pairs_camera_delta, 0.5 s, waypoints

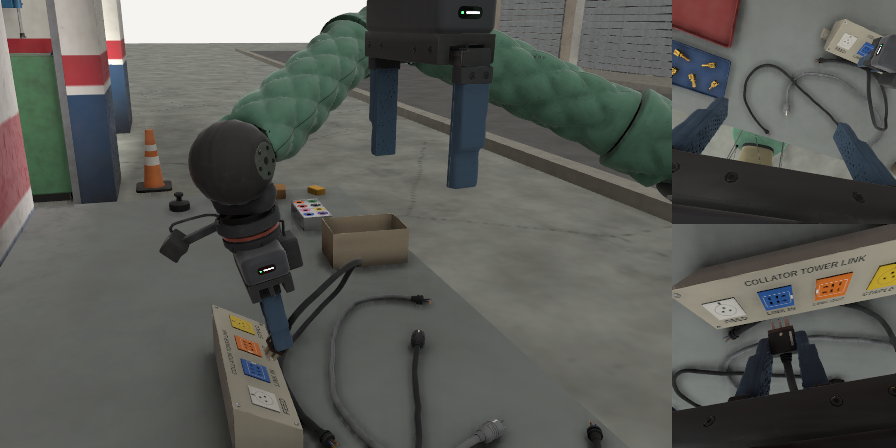R -67 125 700, 19 91 38, -31 -31 90, 25. L 66 -56 481, 0 95 32, -40 -30 87, 110. Camera 445, 1 -95 -32

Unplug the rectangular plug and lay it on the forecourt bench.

R: position x=+72 y=+23 z=+20 rotation rx=-9.1 ry=-25.5 rz=+21.0 grip=-25 | L: position x=+0 y=+0 z=+0
